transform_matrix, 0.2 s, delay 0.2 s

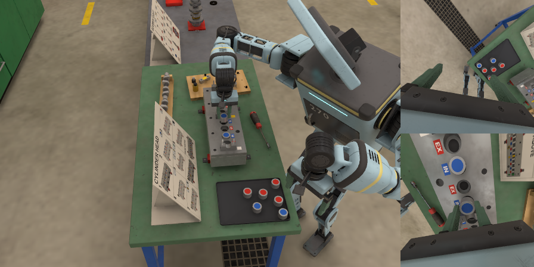R 364 -351 151, 0 0 -100, 82 -58 0, 33. L 550 212 338, 0 0 -100, 0 -100 0, 110. Base. Camera 1130 494 1229, -41 -55 -72, -78 63 -4
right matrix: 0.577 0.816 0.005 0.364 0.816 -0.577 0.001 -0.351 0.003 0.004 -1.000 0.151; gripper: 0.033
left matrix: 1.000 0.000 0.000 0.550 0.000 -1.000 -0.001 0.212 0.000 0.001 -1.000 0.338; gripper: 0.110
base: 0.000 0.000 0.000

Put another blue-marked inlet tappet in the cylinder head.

right matrix: 0.570 0.821 0.005 0.361 0.821 -0.570 0.001 -0.353 0.003 0.004 -1.000 0.141; gripper: 0.000
